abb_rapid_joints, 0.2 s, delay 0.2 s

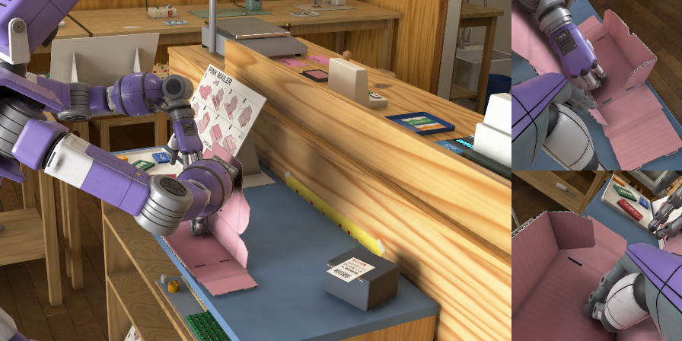R joints 84 31 -75 83 90 -57 -46, 495 -24 815, -3 0 -100, 5 100 0, 0, tips 12 48 121, 21 44 123, 2 48 123, -12 51 122. L joints 82 37 -51 86 83 -87 -46, 517 140 911, -5 17 -98, -6 98 17, 96, tips 15 12 123, 21 -104 125, 4 -106 125, -13 -107 122. Torso joints 432. Base. Camera -124 -1613 1670, 41 83 -37, 90 -43 3
T_ROB_R: MoveAbsJ [83.7,31.3,-75.2,83.4,90.2,-56.8,-45.8], vmax, fine, tool0;
T_ROB_R: g_MoveTo 0.0;
T_ROB_R: Set_thumb [12.0,47.7,120.7];
T_ROB_R: Set_index [20.5,43.8,122.8];
T_ROB_R: Set_middle [2.4,47.6,122.6];
T_ROB_R: Set_ring [-12.5,51.4,121.7];
T_ROB_L: MoveAbsJ [82.4,36.8,-51.2,86.4,83.3,-87.0,-46.5], vmax, fine, tool0;
T_ROB_L: g_MoveTo 96.0;
T_ROB_L: Set_thumb [15.4,12.1,123.1];
T_ROB_L: Set_index [20.6,-103.9,124.8];
T_ROB_L: Set_middle [4.5,-106.3,125.0];
T_ROB_L: Set_ring [-12.7,-107.0,121.7];
Set_torso [431.6];
Set_base [0.0,0.0,0.0];

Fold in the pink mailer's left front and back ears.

T_ROB_R: MoveAbsJ [84.0,32.9,-74.8,85.4,90.5,-57.8,-44.9], vmax, fine, tool0;
T_ROB_R: g_MoveTo 0.6;
T_ROB_R: Set_thumb [19.3,76.1,103.4];
T_ROB_R: Set_index [18.7,28.4,113.7];
T_ROB_R: Set_middle [4.4,40.7,119.5];
T_ROB_R: Set_ring [-12.4,51.2,121.7];
T_ROB_L: MoveAbsJ [81.4,38.7,-49.4,83.3,84.4,-85.6,-50.8], vmax, fine, tool0;
T_ROB_L: Set_thumb [15.5,12.5,123.0];
T_ROB_L: Set_index [20.7,-104.8,124.1];
T_ROB_L: Set_middle [3.7,-106.6,125.1];
T_ROB_L: Set_ring [-13.0,-106.7,121.4];
